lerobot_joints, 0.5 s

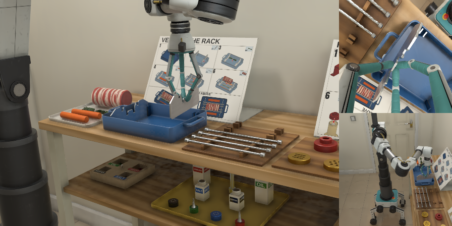R joints 64 55 -80 124 71 -89 -34, 470 -214 914, 0 0 -100, -20 98 0, 2, tips 0 -10 199, 5 4 198, -5 4 198. Torso joints 439. Base. Camera -532 -1059 1251, 71 65 -28, 66 -75 -6
{"j1.pos": 64.2, "j2.pos": 55.4, "j3.pos": -79.8, "j4.pos": 124.3, "j5.pos": 71.4, "j6.pos": -89.0, "j7.pos": -34.1, "grip.pos": 1, "thumb_x.pos": 0.0, "thumb_y.pos": -9.7, "thumb_z.pos": 198.7, "index_x.pos": 5.1, "index_y.pos": 3.7, "index_z.pos": 198.2, "middle_x.pos": -5.2, "middle_y.pos": 3.7, "middle_z.pos": 198.0, "t1.pos": 438.7, "forward.pos": 0.0, "left.pos": 0.0, "turn_left.pos": 0.0}

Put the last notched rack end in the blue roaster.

{"j1.pos": 62.5, "j2.pos": 53.7, "j3.pos": -80.0, "j4.pos": 125.4, "j5.pos": 69.5, "j6.pos": -89.2, "j7.pos": -23.8, "grip.pos": 0, "thumb_x.pos": 0.0, "thumb_y.pos": -4.4, "thumb_z.pos": 197.0, "index_x.pos": 0.3, "index_y.pos": -0.3, "index_z.pos": 196.2, "middle_x.pos": -0.4, "middle_y.pos": -0.3, "middle_z.pos": 196.0, "t1.pos": 438.7, "forward.pos": 0.0, "left.pos": 0.1, "turn_left.pos": 0.0}
